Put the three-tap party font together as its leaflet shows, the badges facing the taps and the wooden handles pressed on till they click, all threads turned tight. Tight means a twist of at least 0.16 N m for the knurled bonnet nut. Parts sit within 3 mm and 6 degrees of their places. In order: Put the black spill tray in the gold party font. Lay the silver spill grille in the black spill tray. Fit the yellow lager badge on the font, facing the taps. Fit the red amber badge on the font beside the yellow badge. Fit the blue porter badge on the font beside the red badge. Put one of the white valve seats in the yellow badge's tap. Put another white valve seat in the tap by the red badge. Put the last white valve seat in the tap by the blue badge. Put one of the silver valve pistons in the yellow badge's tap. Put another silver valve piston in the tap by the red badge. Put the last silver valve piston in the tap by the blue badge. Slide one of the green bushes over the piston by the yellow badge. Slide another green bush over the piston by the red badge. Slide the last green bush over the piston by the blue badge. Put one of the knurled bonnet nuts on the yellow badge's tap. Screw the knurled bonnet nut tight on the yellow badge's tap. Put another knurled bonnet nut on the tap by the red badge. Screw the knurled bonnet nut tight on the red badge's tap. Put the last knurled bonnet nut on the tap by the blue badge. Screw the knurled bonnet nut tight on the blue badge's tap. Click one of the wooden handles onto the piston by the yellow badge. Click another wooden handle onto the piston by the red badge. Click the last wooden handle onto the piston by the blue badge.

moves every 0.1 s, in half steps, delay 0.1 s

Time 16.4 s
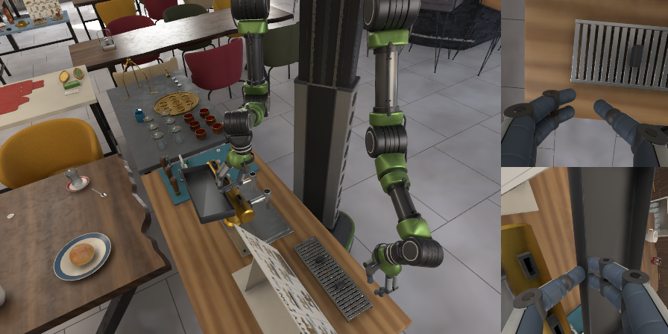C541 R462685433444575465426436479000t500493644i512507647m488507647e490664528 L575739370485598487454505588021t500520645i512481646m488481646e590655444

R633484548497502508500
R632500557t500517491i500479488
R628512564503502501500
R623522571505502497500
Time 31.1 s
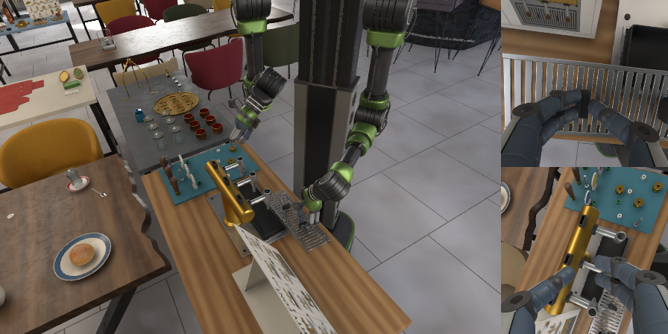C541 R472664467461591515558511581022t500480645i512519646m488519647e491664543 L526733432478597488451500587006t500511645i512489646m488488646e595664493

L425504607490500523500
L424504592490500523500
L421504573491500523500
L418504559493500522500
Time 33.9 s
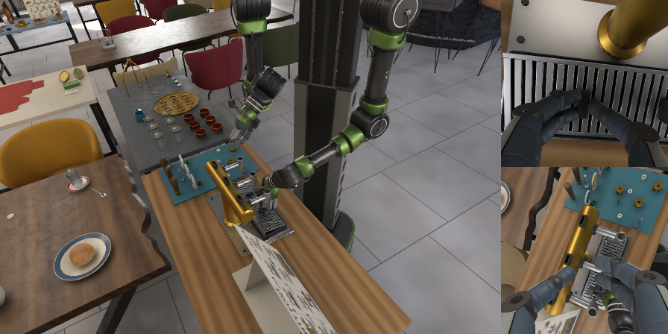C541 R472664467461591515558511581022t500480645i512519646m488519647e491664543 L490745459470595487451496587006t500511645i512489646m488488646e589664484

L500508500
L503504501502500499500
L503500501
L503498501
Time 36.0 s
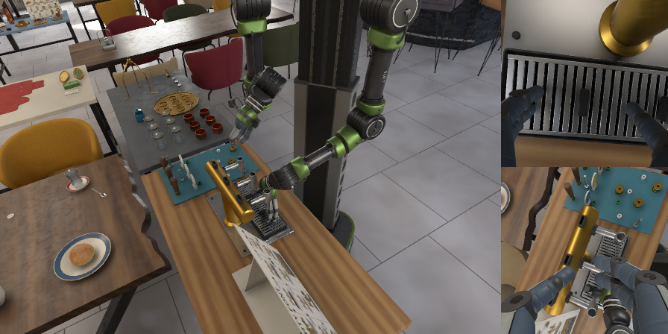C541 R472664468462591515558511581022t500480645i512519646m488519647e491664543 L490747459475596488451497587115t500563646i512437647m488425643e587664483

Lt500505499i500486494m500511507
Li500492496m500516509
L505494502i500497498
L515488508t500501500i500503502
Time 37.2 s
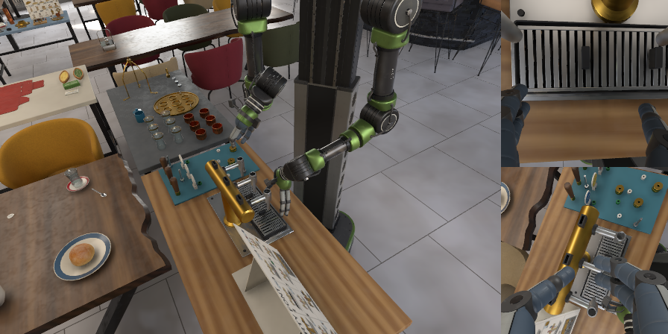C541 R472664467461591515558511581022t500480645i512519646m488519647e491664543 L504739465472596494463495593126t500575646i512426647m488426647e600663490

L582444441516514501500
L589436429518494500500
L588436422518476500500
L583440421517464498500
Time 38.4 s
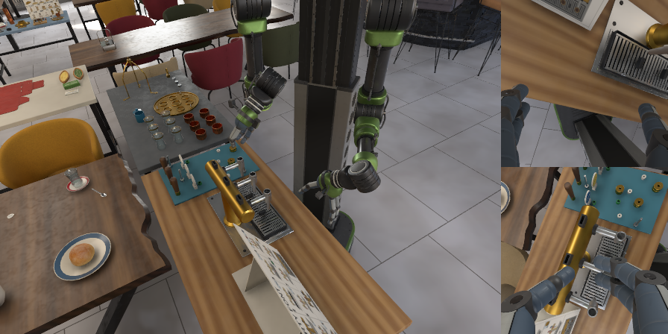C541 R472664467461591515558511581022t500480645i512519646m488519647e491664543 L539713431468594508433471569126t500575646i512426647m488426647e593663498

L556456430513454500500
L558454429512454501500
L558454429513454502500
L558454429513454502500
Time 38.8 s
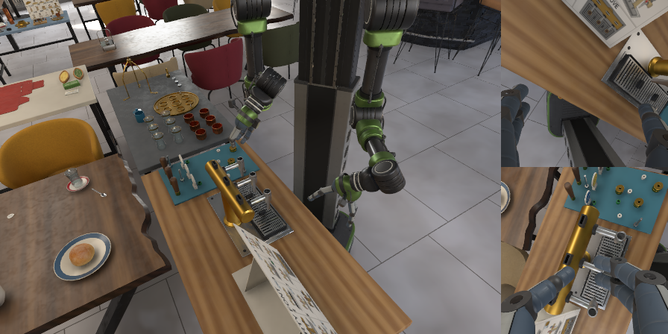C541 R472664467461591515558511581022t500480645i512519646m488519647e491664543 L549706419465594506418466546126t500575646i512426647m488426647e589664494

L559456426513454502500
L558454425513454502500
L558454425513454504500
L558452422513456504500
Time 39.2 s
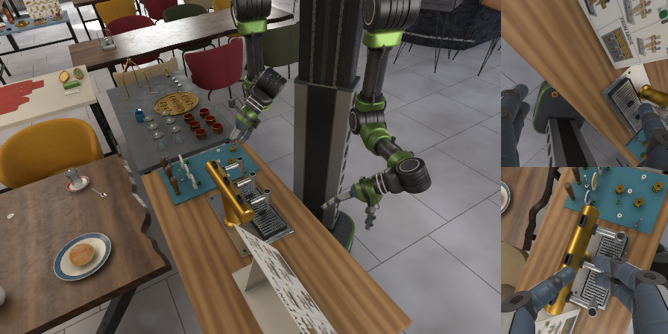C541 R472664467461591515558511581022t500480645i512519646m488519647e491664543 L559698406462592504410462519126t500575646i512426647m488426647e588664486

L558452422513456504500
L560452421513454504500
L562452420513454504500
L563450417513454504500
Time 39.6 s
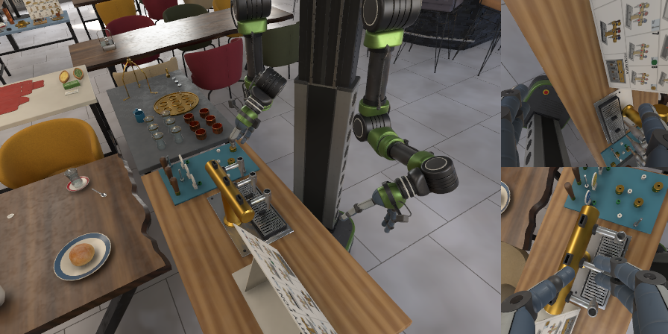C541 R472664467461591515558511581022t500480645i512519646m488519647e491664543 L568690393459591501409459492126t500575646i512426647m488426647e590664476

L563448413513456504500
L563448413513458504500
L558450418511466503500
L551458428505478502500
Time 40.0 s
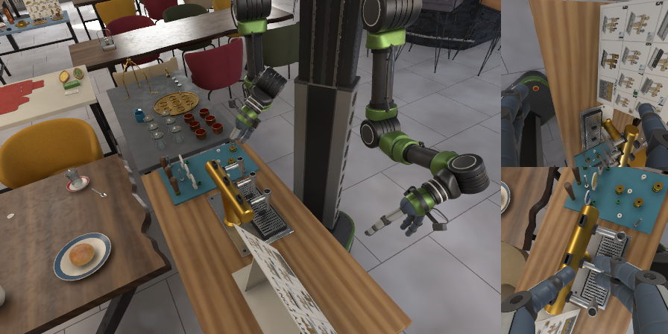C541 R472664467461591515558511581022t500480645i512519646m488519647e491664543 L579682378456590498416458465126t500575646i512426647m488426647e594662465

L537468449501488502500
hold
hold
hold
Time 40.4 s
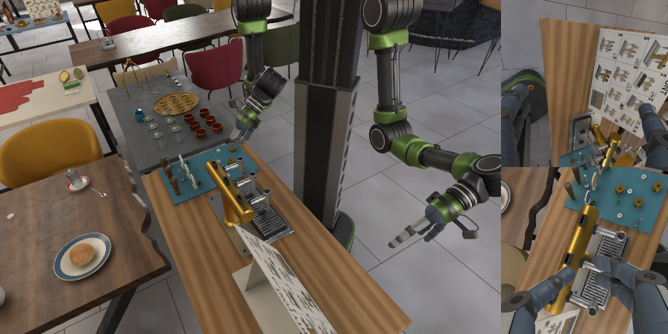C541 R473664467461591515558511581022t500480645i512519646m488519647e491664543 L586677368455589496421458456126t500575646i512426647m488426647e598659456

hold
L499498503
hold
hold
B500499497
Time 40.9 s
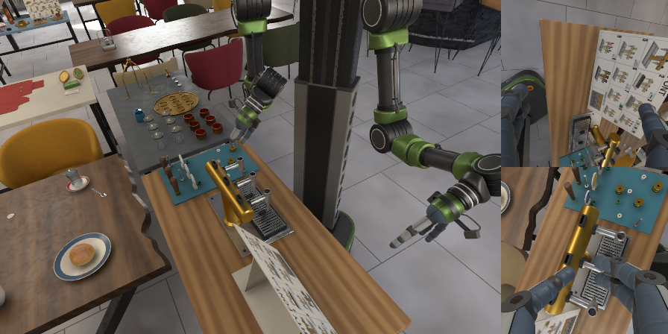C541 R472664467461591515558511581022t500480645i512519646m488519647e491664543 L586676367455589496421458456126t500575646i512426647m488426647e598659456

B499498488
B497496475
B496493462
B495491450
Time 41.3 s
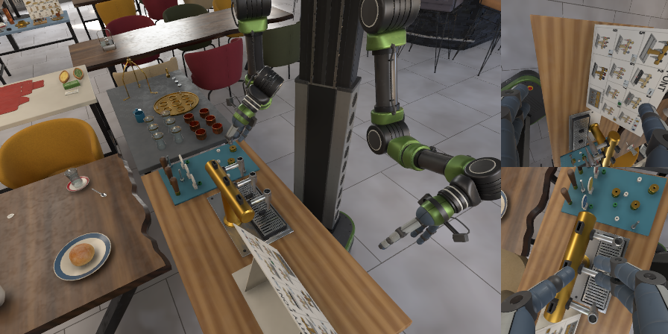C541 R469664472462591517562511578022t500480645i512519646m488519647e491664546 L577677367455589498419458460126t500575646i512426647m488426647e595659455

B494490440
B493489433
B493488428
B493487425
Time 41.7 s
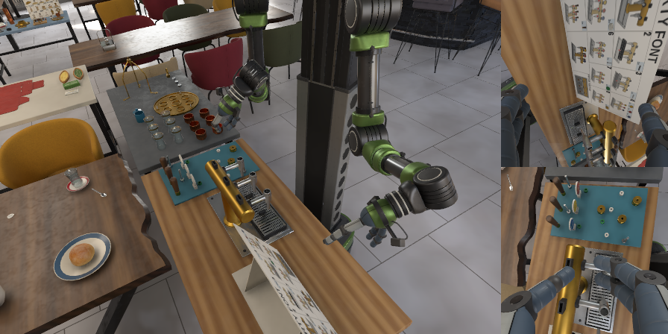C541 R457664493466591524575511565022t500480645i512519646m488519647e493664561 L544676369456589506412458476126t500575646i512426647m488426647e579659453

B493487425
B493488428
B493489432
B494490439
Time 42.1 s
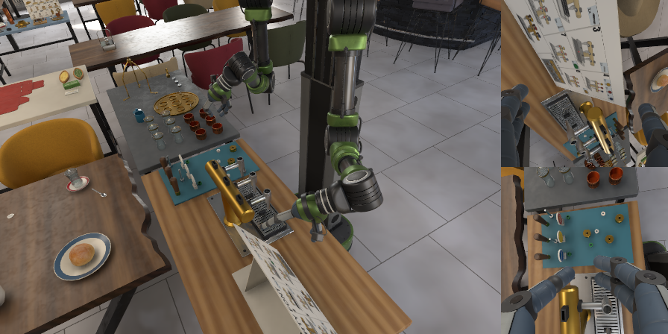C541 R449664517471591530587511549022t500480645i512519646m488519647e498664578 L510676379458589515409458494126t500575646i512426647m488426647e559659453

L503498501500500500500 B495491449
L503498501 B496493460
B497495472
B499498486
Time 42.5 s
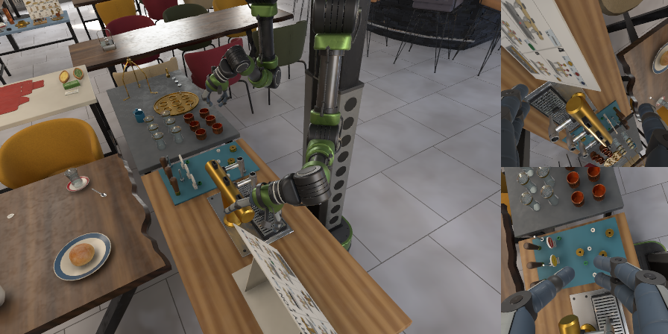C541 R447664539477591534594511533022t500480645i512519646m488519647e505664589 L483676392461589522410458509126t500575646i512426647m488426647e544659457

hold
hold
hold
hold
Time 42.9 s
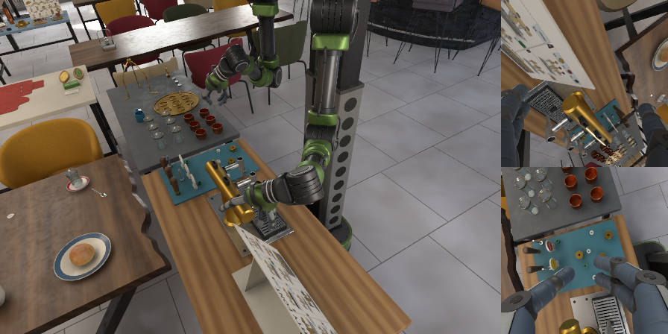C541 R447664540477591535594511532022t500480645i512519646m488519647e506664591 L481676393461589523410458510126t500575646i512426647m488426647e542659457

hold
R498500505500502500500i500499500m500499500
R479506504499510498500t500501500
R456514503497518495500t500507498i500495499m500494499
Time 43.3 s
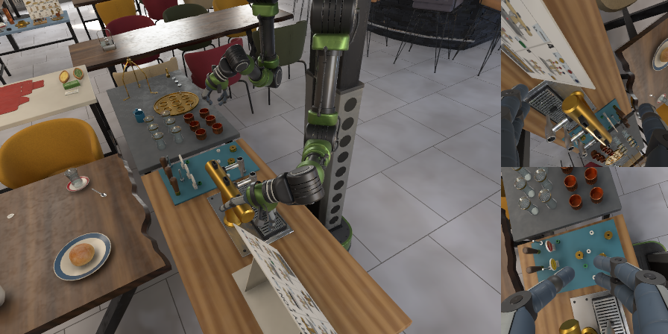C541 R446664540478591535594511532022t500480645i512519646m488519647e506664591 L481676393461589523410458510126t500575646i512426647m488426647e542659457

R431538502495520491500t500501500i500499500m500499500
R413560503494518489500t500507498i500494498m500494498
R405578504493512490500t500499501i500500501m500500501
R403586505493510490500t500502499i500498499m500497499
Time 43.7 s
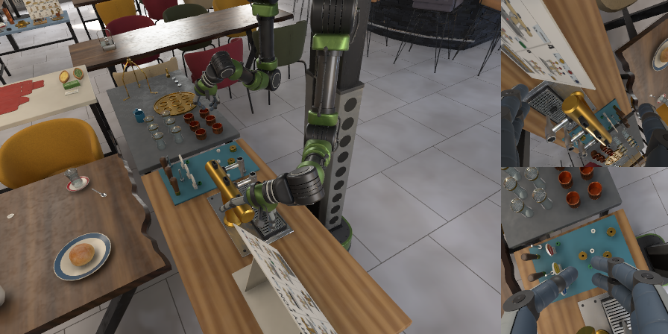C541 R435671540487593535598506521012t500485644i512515646m488515646e503664586 L481676393461589523410458510126t500575646i512426647m488426647e542659457

R406590506493506490500t500497501i500502501m500502501
R410594504493504490500t500498501
R412596505493502490500i500501501
R414598504491500491500
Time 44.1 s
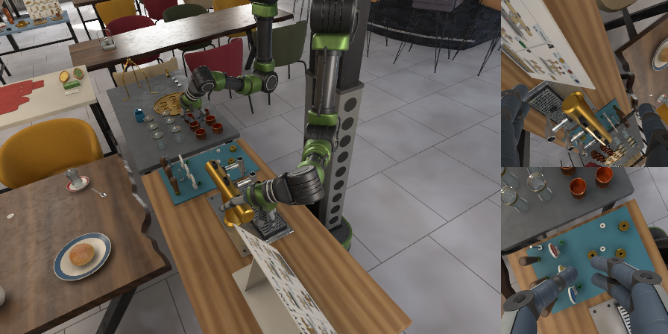C541 R421684541493594532599501517015t500483645i512516646m488515646e499664582 L481676393461589523410458510126t500575646i512426647m488426647e542659457

R414600504491498491500
R417602505490494489500
R420604503490492489500
R425606503493492490500
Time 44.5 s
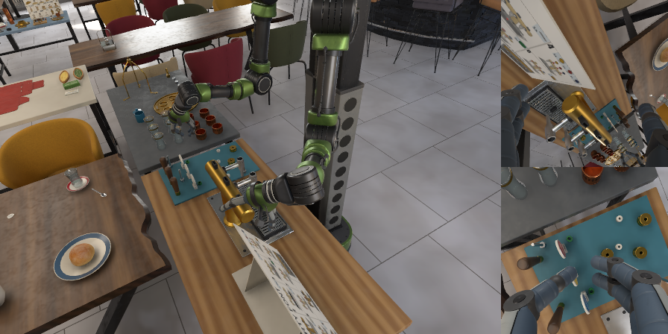C541 R405703541501596528598494518016t500482645i512516647m488516647e493663578 L481676393461589523410458510126t500575646i512426647m488426647e542659457

R429608503493490490500
R437608504493488490500
R454598504495486494500
R471578501496486497500
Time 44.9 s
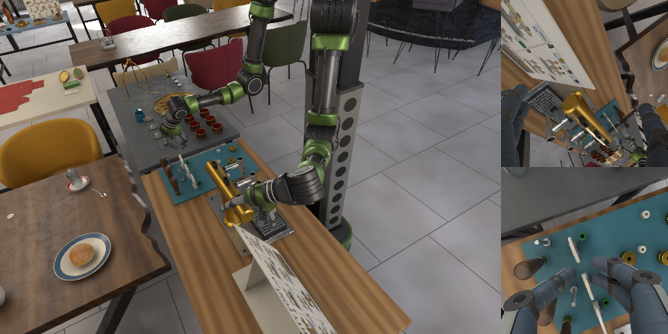C541 R393721541506597524596488523016t500482645i512516647m488516647e483661574 L481676393461589523410458510126t500575646i512426647m488426647e542659458

R488550502
R496522502498494501500
hold
hold
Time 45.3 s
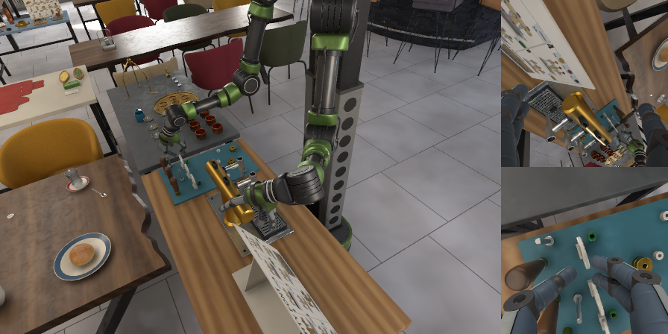C541 R390730541506597524595488529016t500482645i512516647m488516647e480660573 L481676393461589523410458510126t500575646i512426647m488426647e542659458

R501500502
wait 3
R500498500
L500496504
hold
hold
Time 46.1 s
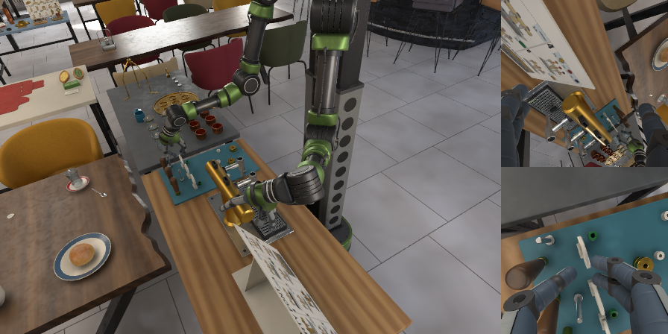C541 R390730541505597524595488529016t500482645i512516647m488516647e480660573 L481676393461589523410458510126t500575646i512426647m488426647e542659458

hold
B499500501
B494496511
B485489528
B477482544
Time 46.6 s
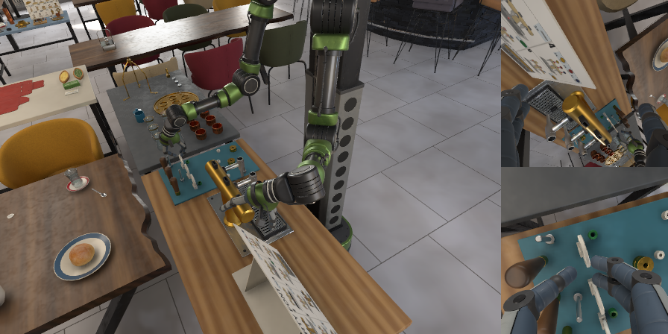C541 R391730539505597524595488530016t500482645i512516647m488516647e480660573 L483676393461589522409458509126t500575646i512426647m488426647e544659459

B474480550
B476482545
B483488531
hold
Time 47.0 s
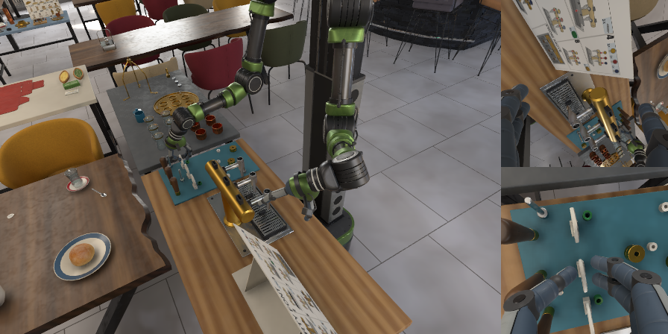C541 R399729531502597524590488543016t500482645i512516647m488516647e483660576 L511675399458589516409458497126t500575646i512426647m488426647e561660471

R492506493
hold
L500504496
hold
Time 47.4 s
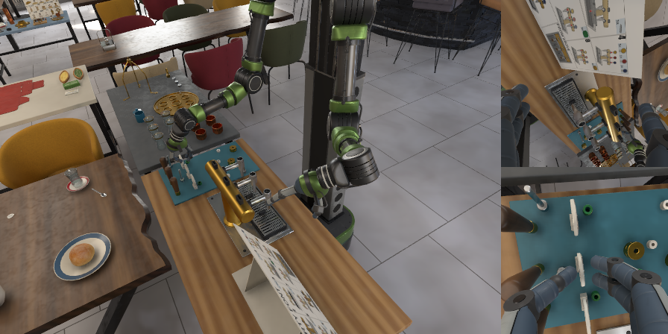C541 R399730529501597524589488545016t500482645i512516647m488516647e482660576 L514676398458589516409458495126t500575646i512426647m488426647e564659473

hold
hold
hold
hold
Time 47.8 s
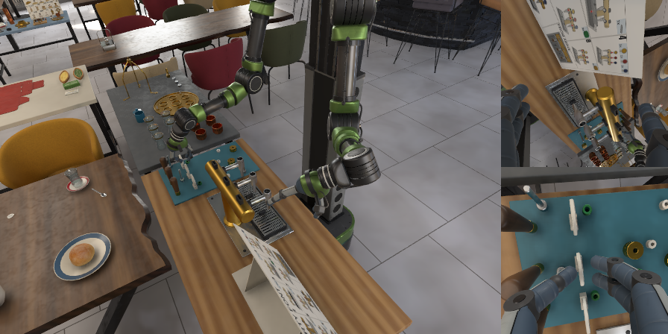C541 R400729530501597524589488545016t500482645i512516647m488516647e483660576 L515676399458589516409458495126t500575646i512426647m488426647e564659473

hold
hold
hold
L503496505
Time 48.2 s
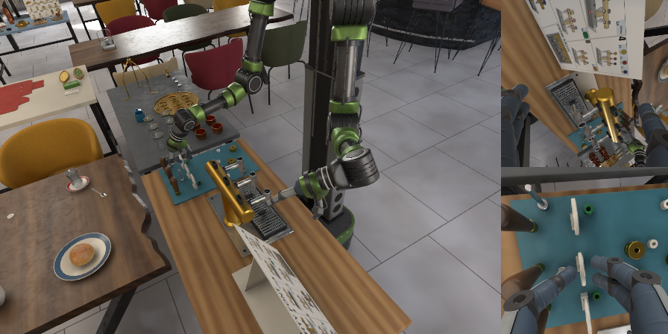C541 R399730529501597524589488545016t500482645i512516647m488516647e482660576 L514676398458589516409458495126t500575646i512426647m488426647e564659473

L494494505502500499500
R500498500 L472486503508502498500
L445482504514502497500
L416492508521504496500
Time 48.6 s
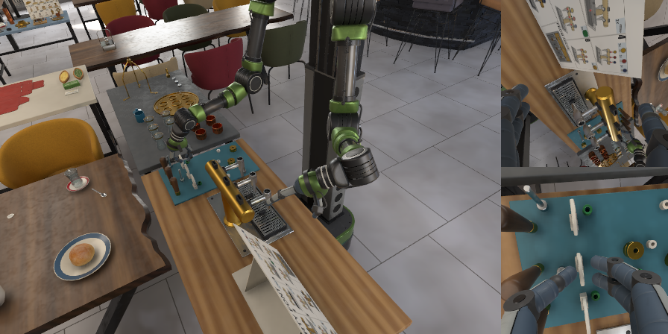C541 R400730529501597524589488545016t500482645i512516647m488516647e482660576 L514676399458589516409459495126t500575646i512426647m488426647e563659472

R500500500498498501500 L397508511525504496500
L389524513527504495500
L393532511527502495500
R501498502500500500500 L411530511521502496500
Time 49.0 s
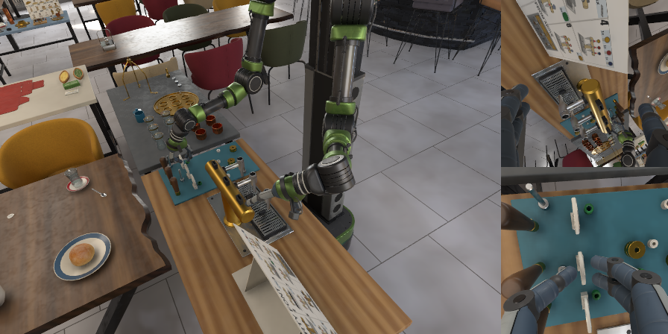C541 R400730529501597524588488545016t500482645i512516647m488516647e483660576 L497676400461587530408462491126t500575646i512426647m488426647e557656466

L434524507512502498500
R501498502 L463514506
L484504504503500501500
hold
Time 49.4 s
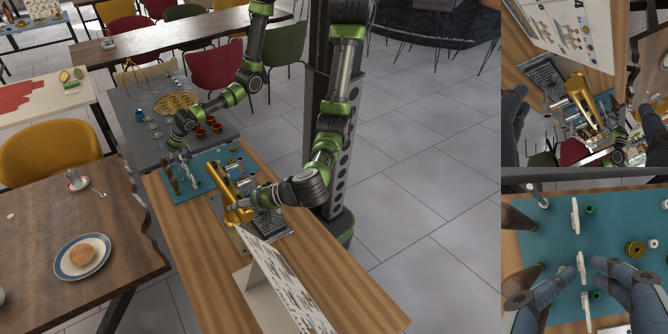C541 R400730529501597524588488545016t500482645i512516647m488516647e483660576 L485681401464585539407465489126t500575646i512426647m488426647e552653461

hold
hold
R499512503
R496524502
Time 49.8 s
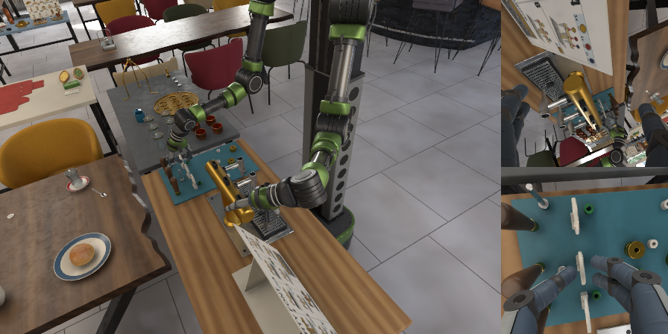C541 R400730529501597524588488545016t500482645i512516647m488516647e483660576 L484681402463584540407465489126t500575646i512426647m488426647e552653461

R496542502
R498554501499500503500
R501552502
R501540502
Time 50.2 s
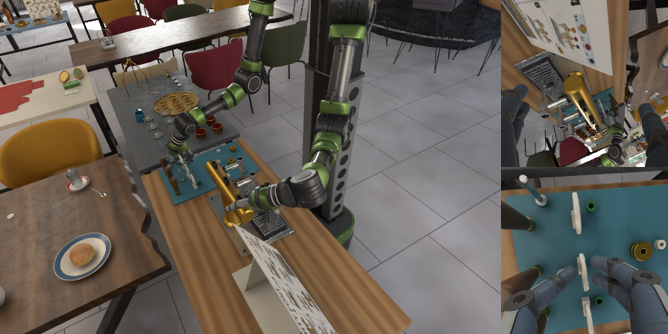C541 R399736529501597524588488545016t500482645i512516647m488516647e481660575 L484681401463584540407465489126t500575646i512426647m488426647e552653461

R501522502
hold
hold
hold
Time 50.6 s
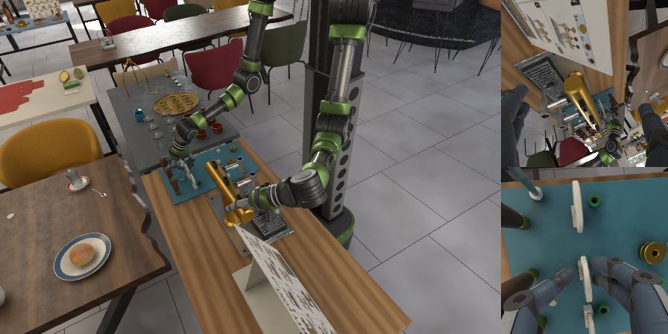C541 R399741529500597524589489545016t500482645i512516647m488516647e480659574 L484681401463584540407465489126t500575646i512426647m488426647e552653461

Rt500504500i500496500m500496500
Rt500505500i500495500m500495500
Rt500505500i500495500m500495500
Rt500505500i500495500m500495500
Rt500505500i500495500m500495500
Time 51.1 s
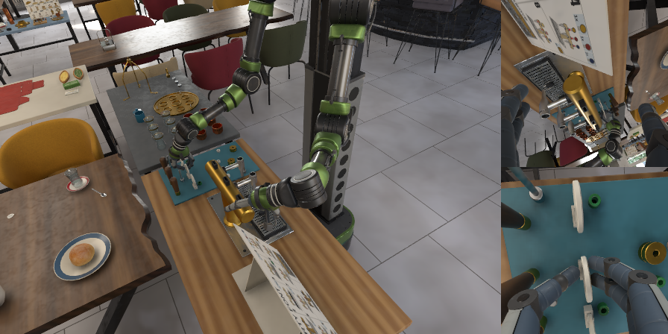C541 R399741529500597524589489545008t500487645i512512647m488512647e480659574 L484681402463584540407465489126t500575646i512426647m488426647e552653461

Rt500505500i500495500m500495500
Rt500504498i500497498m500497498
Rt500513493i500490495m500490495
Rt500521488i500484491m500484491
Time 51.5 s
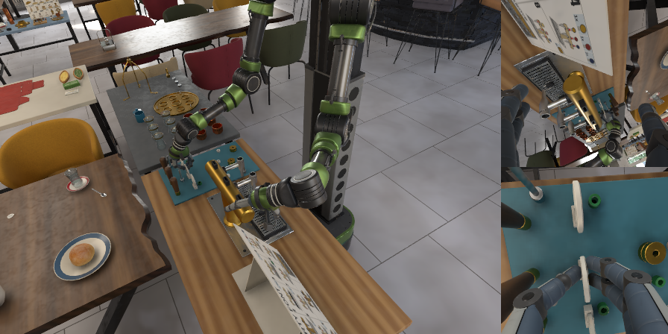C541 R399741529500597524589489545002t500489646i512509647m488509647e480659574 L484681402463584540407465489126t500575646i512426647m488426647e552653461

Rt500522487i500482491m500482491
R501496502i500482491m500482491
R501488502
R501478502
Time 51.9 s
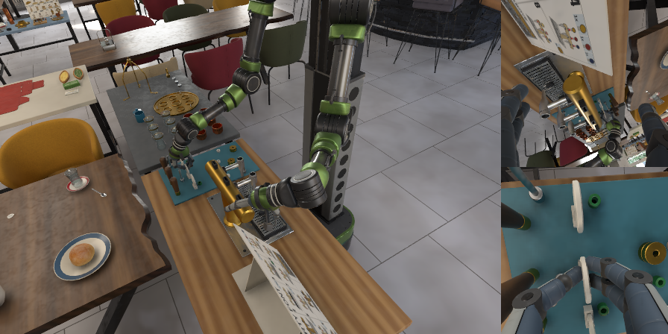C541 R399741529500597524589489545000t500492644i512508646m488508646e480659574 L484681402463584540407465489126t500575646i512426647m488426647e552653461

R501466502
R501462502
R501470502
R501482502
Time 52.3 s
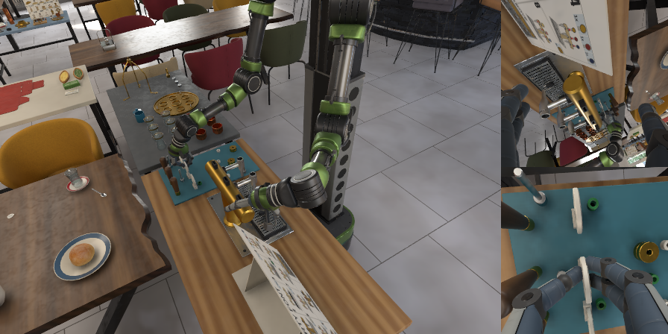C541 R399737529500597524589489545000t500492644i512508646m488508646e481660575 L484681402463584540407465489126t500575646i512426647m488426647e552653461

hold
hold
hold
R502466499499504498500
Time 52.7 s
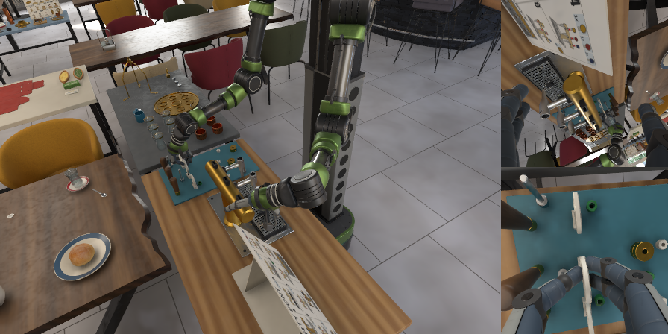C541 R399734529500597524589489545000t500492644i512508646m488508646e482660576 L484681402463584540407465489126t500575646i512426647m488426647e552653461

R506432495497506499500
R516398483497510499500
R525386471495510498500
R536384456495510498500
